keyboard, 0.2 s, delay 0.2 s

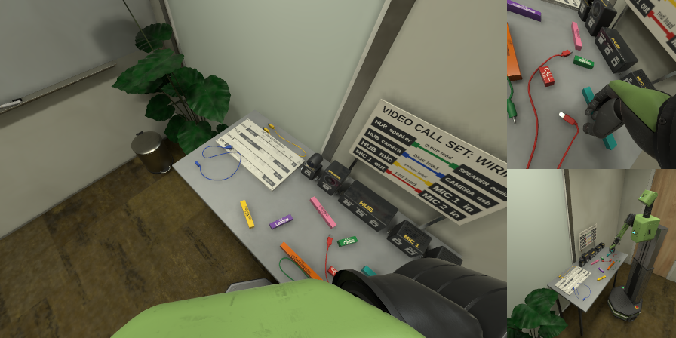R 418 792 26, -4 97 -24, 17 24 95, 15, tips 15 32 125, 23 62 126, 6 61 125, -10 40 66. Base. Head -9 57. Camera 845, 0 84 54, 100 0 0

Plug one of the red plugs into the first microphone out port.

> x1
